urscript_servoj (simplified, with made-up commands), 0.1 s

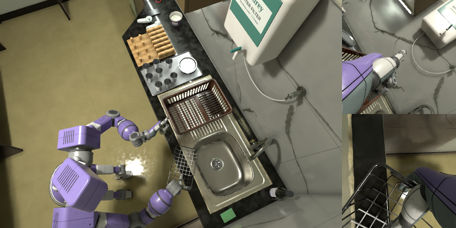R joints 72 17 -45 79 43 -99 150, 575 -58 861, 28 61 -74, -23 -71 -67, 82, tips 15 -1 124, 21 95 125, 4 95 126, -12 96 121. L joints 42 41 -28 133 149 70 -30, 554 217 1140, 93 -36 5, -36 -93 -5, 0, tips 65 -95 80, 23 -40 59, 5 -38 56, -12 -36 48. Torso joints 447. Base. Camera 539 -118 2293, 1 35 -94, 100 -9 -2
right: servoj([1.2481, 0.2918, -0.7866, 1.3852, 0.7436, -1.7227, 2.6217])
right: rq_move(38)
right: set_thumb([0.015, -0.001, 0.124])
right: set_index([0.021, 0.095, 0.125])
right: set_middle([0.004, 0.095, 0.126])
right: set_ring([-0.012, 0.096, 0.121])
left: servoj([0.7400, 0.7084, -0.4882, 2.3171, 2.5955, 1.2203, -0.5167])
left: rq_move(255)
left: set_thumb([0.065, -0.095, 0.080])
left: set_index([0.023, -0.040, 0.059])
left: set_middle([0.005, -0.038, 0.056])
left: set_ring([-0.012, -0.036, 0.048])
set_torso([0.447])
set_base([0.000, 0.000, 0.0000])

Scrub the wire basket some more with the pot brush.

right: servoj([1.2481, 0.2945, -0.7850, 1.3891, 0.7450, -1.7257, 2.6216])
right: rq_move(36)
right: set_thumb([0.016, -0.001, 0.125])
right: set_middle([0.005, 0.096, 0.125])
left: servoj([0.7404, 0.7087, -0.4884, 2.3175, 2.5958, 1.2209, -0.5177])
left: set_thumb([0.064, -0.095, 0.080])
left: set_index([0.022, -0.042, 0.057])
left: set_middle([0.005, -0.042, 0.053])
left: set_ring([-0.012, -0.039, 0.047])
set_base([0.000, 0.000, 0.0001])
